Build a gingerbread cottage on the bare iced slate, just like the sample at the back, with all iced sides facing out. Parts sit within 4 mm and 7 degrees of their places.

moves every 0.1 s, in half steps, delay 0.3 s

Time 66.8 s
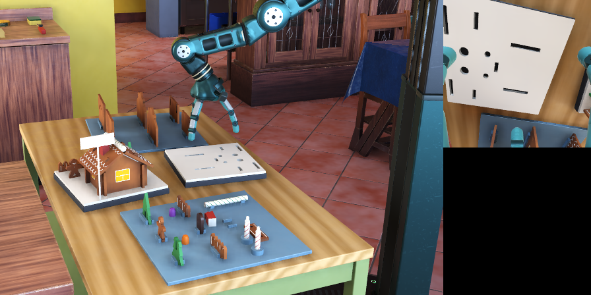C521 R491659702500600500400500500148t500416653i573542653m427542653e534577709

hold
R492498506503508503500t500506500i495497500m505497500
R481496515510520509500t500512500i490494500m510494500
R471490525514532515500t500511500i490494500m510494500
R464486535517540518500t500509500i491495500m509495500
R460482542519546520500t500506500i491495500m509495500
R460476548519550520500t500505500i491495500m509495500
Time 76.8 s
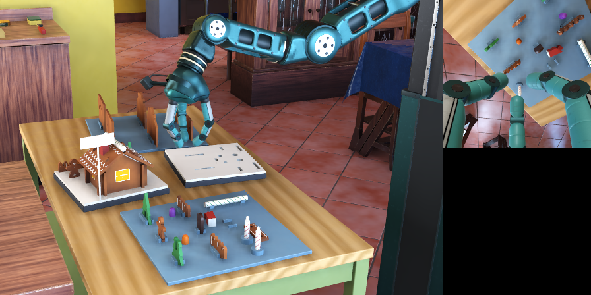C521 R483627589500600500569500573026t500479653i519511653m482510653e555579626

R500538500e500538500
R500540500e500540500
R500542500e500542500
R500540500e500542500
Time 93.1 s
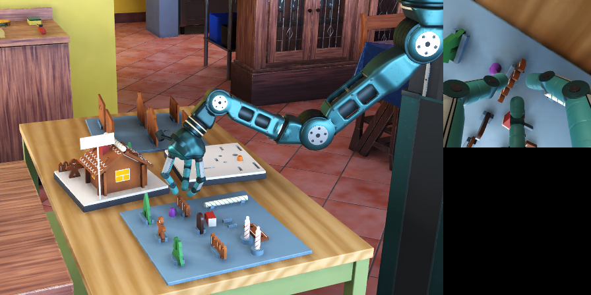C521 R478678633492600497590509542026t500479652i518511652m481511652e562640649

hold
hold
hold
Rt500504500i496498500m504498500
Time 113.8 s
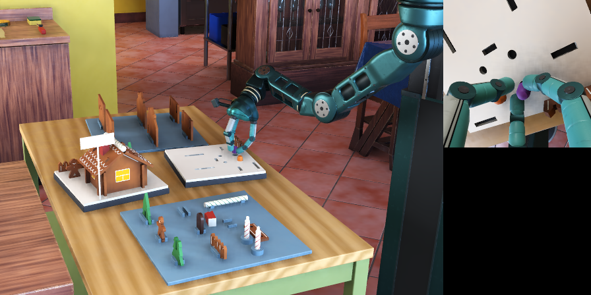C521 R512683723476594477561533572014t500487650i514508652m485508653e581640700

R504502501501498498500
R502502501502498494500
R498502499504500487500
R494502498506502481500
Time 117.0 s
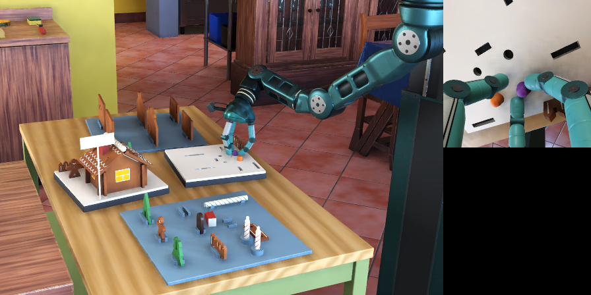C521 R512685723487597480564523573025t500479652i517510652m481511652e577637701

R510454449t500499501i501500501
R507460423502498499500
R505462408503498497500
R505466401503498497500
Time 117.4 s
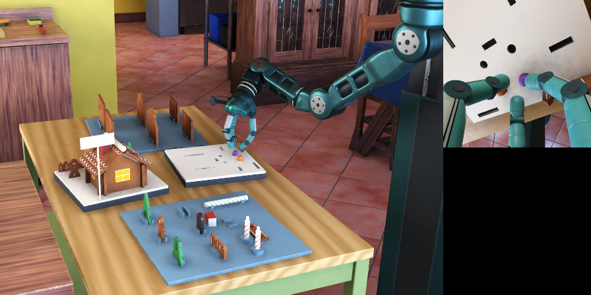C521 R513678722487597481564523573023t500481652i517510653m483510652e578638700

R505470401503498497500
R505474401503496497500
R506476399503496497500
R504478399505498497500
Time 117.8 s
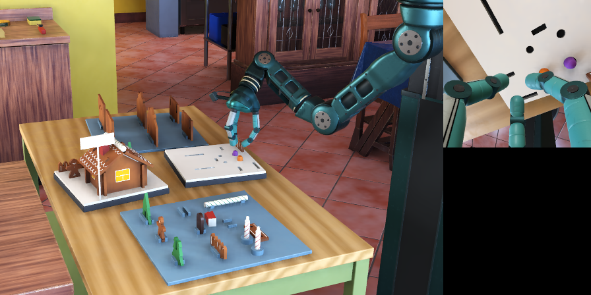C521 R514669703488598483564520574024t500480653i518510653m483510652e579646689

R504480399506498495500
R504482399504496495500
R504484399503496497500
R504486399505498497500
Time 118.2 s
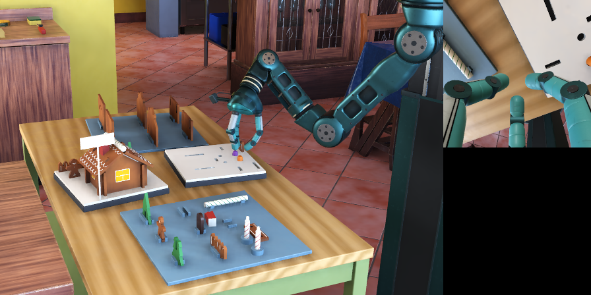C521 R515664681490599487563516576024t500480653i518510653m483510652e579650678

R505488397505498497500
R505492397503498497500
R503494396503498497500
R503496396505496497500
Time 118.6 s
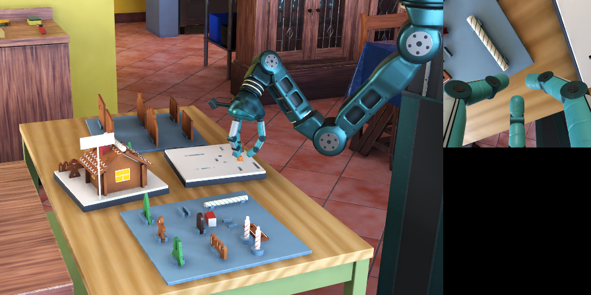C521 R516660658494599491561511578024t500480653i518510653m483510652e576652666

R505500397505496497500
R504504399505498497500
R502508398505498497500
R504516399
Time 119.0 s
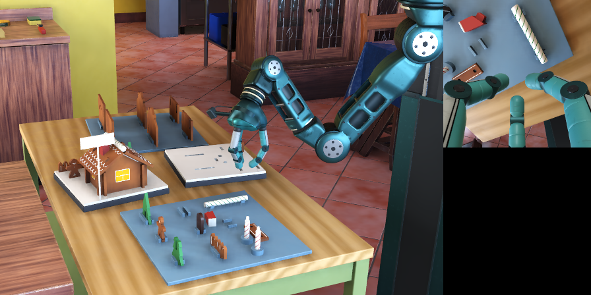C521 R517659635496600494560507580024t500480653i518510653m483510652e574651654

R503524401502498499500
R503534409502498499500
R504540420502498499500
R503540442
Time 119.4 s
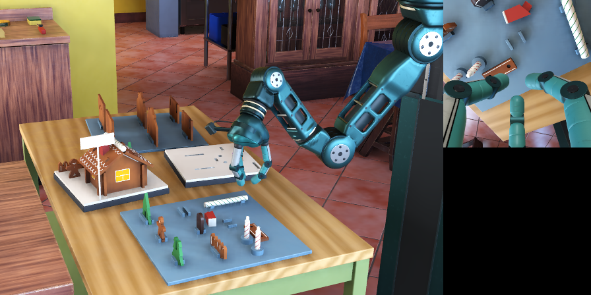C521 R518661613499600498559502581024t500480653i518510653m483510652e574650641

R502532467
R500518487
R501506496
hold
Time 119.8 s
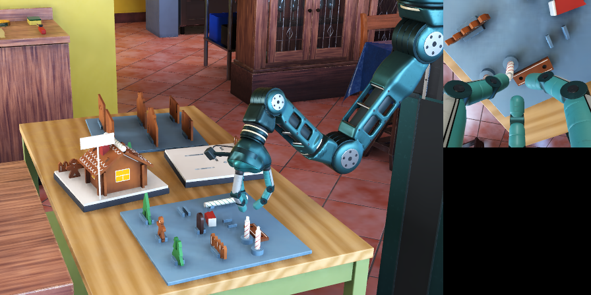C521 R518669596500600501558499582024t500480653i518510653m483510652e577650633

hold
R500518500
R499536502
R499538502
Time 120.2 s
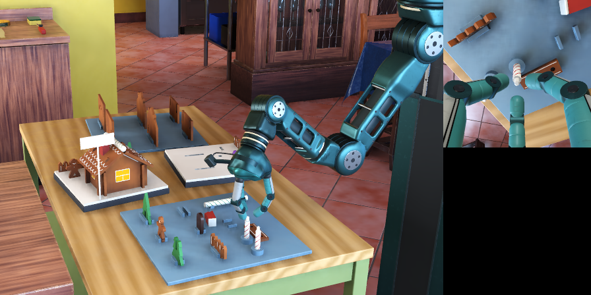C521 R519672594500600500558500582024t500480653i518510653m483510652e578650632

R500532500
R500520500
hold
hold
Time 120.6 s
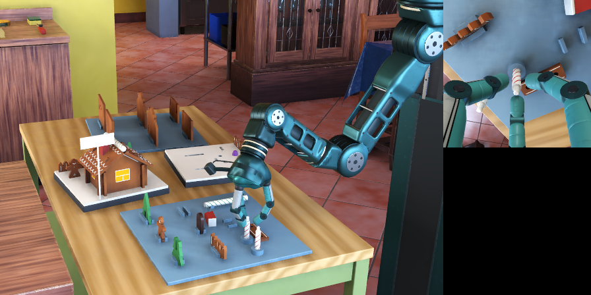C521 R518677594500600500558500582024t500480653i518510653m483510652e580652634

Rt500504500i497498500m502499500
Rt500506500i495497500m504498500
Rt500506500m504498500
Rt500506500i495497500m504497500
Rt500506500i495497500m504497500
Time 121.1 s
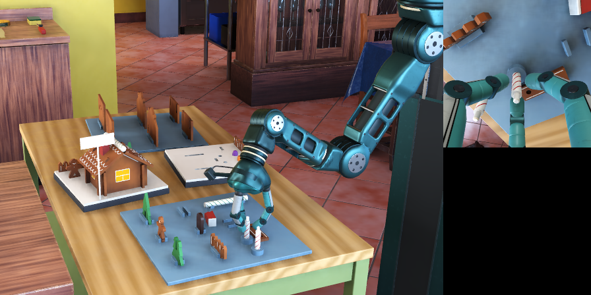C521 R518680594500600500558500582023t500481653i517510653m483510652e581653634

Rt500506500i495497500m504497500
Rt500502499i498499499m501499499
Rt500505497i493496496m506496497
Rt500509494i488493492m511494493
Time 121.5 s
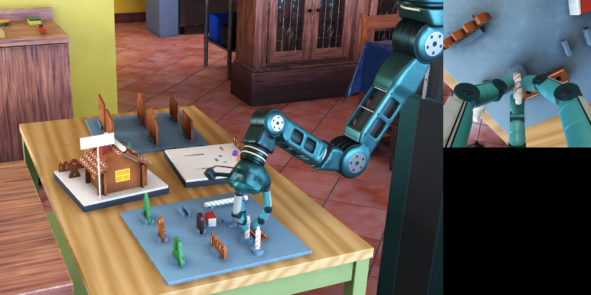C521 R518680594500600500558500582010t500488653i512507653m487507653e581653634

Rt500512493i485491490m515492491
R500496500t500511494
R500482500t500510495
R500466506i486492492
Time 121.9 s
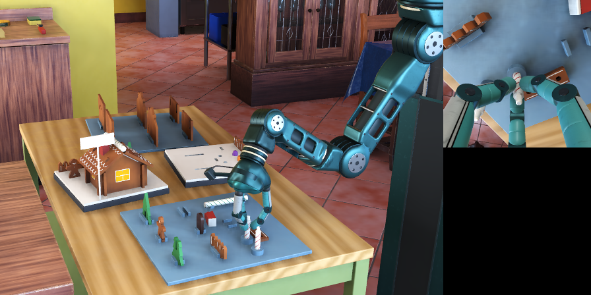C521 R518680594500600500558500582007t500490653i510506653m488507653e581653634

R496468534
R490478566
R487486588
R486490598500502500500
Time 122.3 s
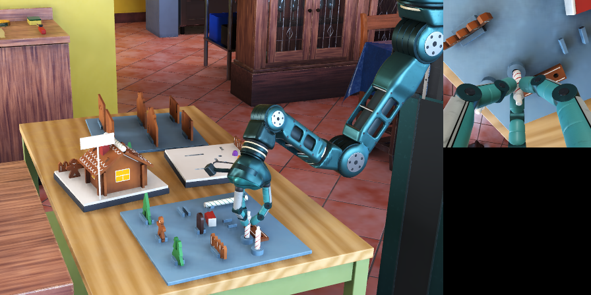C521 R518676594500600500558500582006t500490652i510506652m489507652e580652634

R485492602
R485492604501502498500
R485494604501504498500
R485494604
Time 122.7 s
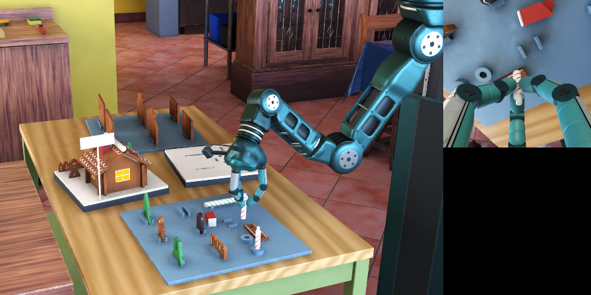C521 R516672612499600500558501581006t500490652i510506653m489507652e579653642

R485494602502502501500
R485496602502502501500
R485496604500502500500
R485498604500504500500
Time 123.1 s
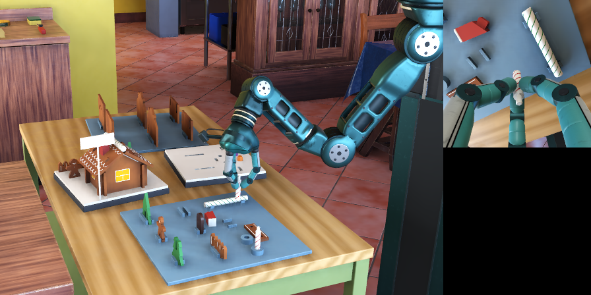C521 R513671635500600499560501580006t500490652i510506653m489507652e577653652

R485498604
R485498602
R485500602501502498500
R485500604502504499500
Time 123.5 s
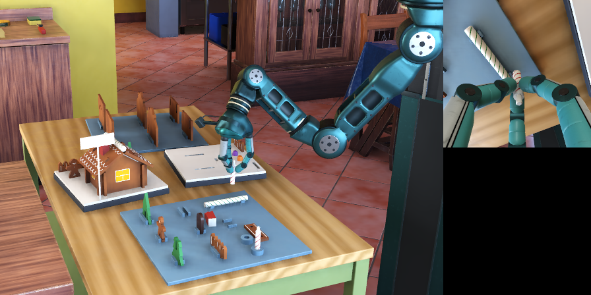C521 R510670658499600499562501579006t500490652i510506653m489507652e574651663

R485500604502504501500
R485502602
R487502603500502500500
R487502603
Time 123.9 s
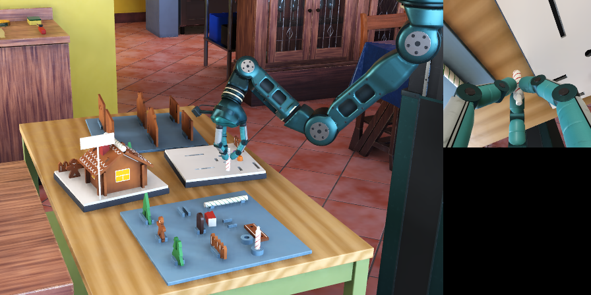C521 R506670681500600500563500578006t500490652i510506653m489507652e571646675

R486506598502502501500
R486508592
R488508572501502502500
R494506548
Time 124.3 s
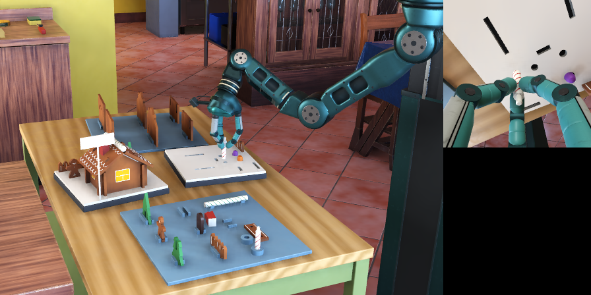C521 R504671704501600499564500577006t500490652i510506653m489507652e568637687

R497504522
hold
hold
hold
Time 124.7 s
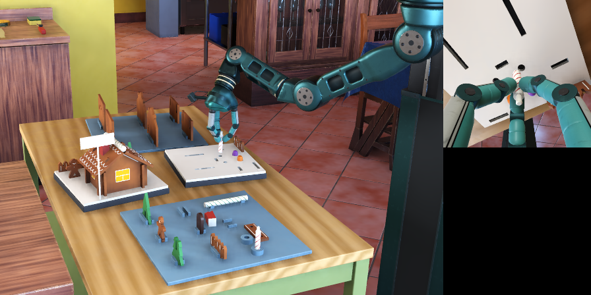C521 R501673720500600499565501576006t500490652i510506653m489507652e566629696

R500500500
R501506502497500503500t500509496i486493492m513493493
R505518506488500511500t500508496i487494493m512494494
R505522504486502512500i487494493
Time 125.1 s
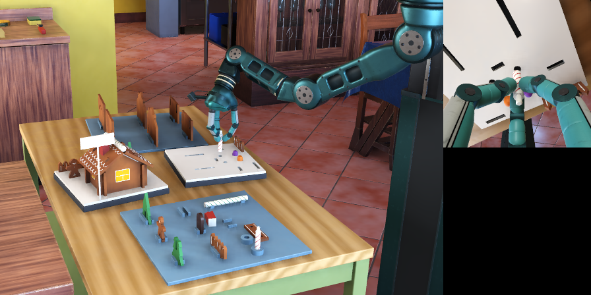C521 R501673721499600500565500576006t500490652i510506653m489507652e566628696

R503514503i488494493m511494494
R501506502i488494493
R502504501i488495493m511494494
R502502501502498499500t500507496i488495493m511494494
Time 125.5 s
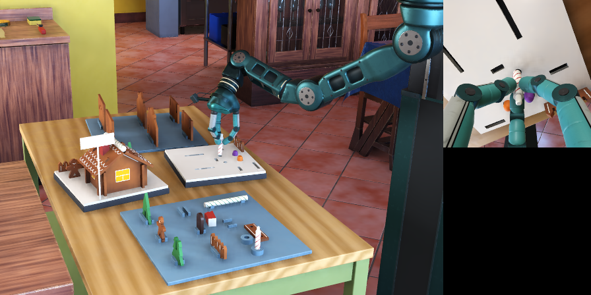C521 R502676721494600494565509575007t500490652i510506653m489507652e568630698

R502502501503498497500i488495494m511494494
R497502497509500492500i488495494m511494494
R492502491517500486500i489495494m511494494
R490504491517500486500i488495494m511494494
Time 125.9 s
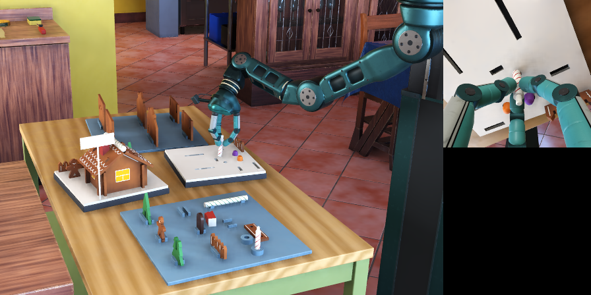C521 R502677722493600494565509575007t500490652i510506652m488507652e569630698

R494506494i488495494m511494494
R499504498502500499500i488495494m511494494
Ri488495494m511494494
Rt500507497i488495494m511494494
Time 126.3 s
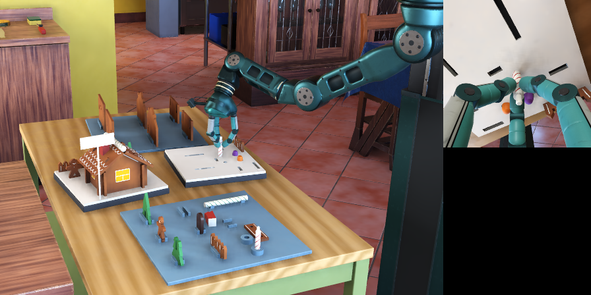C521 R501678721502600503565497576007t500490652i510506653m489507652e565629695

Ri488495494m511494494
Ri488495494m511494494
Rt500504498i494497497m505497497
Rt500500499i499500500m501500500
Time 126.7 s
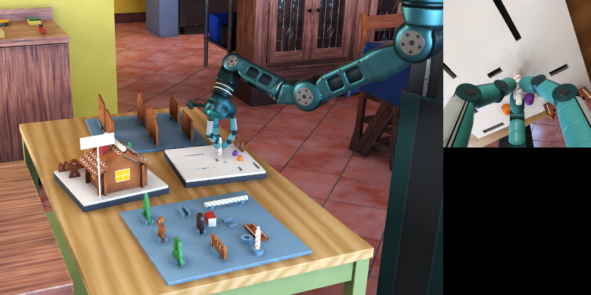C521 R501678721502600504565496576007t500490652i510506653m489507652e565629695

Rt500499500i501500500m499500500
Rt500498500i501501500m499501500
Rt500498500i502501500m498501500
R500502500t500497500i502501500m498501500
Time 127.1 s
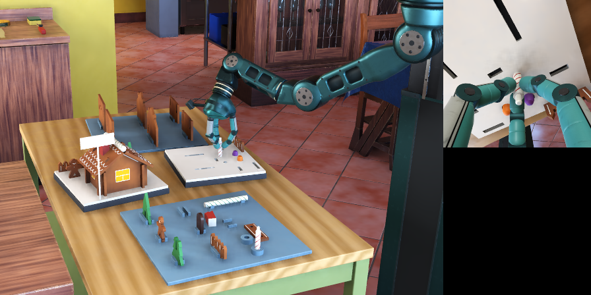C521 R501678721502600504565496576008t500489652i511506653m488507652e565629695

Rt500493500i506503500m494503500
Rt500493500i505503499m496503500
Rm497501500
hold
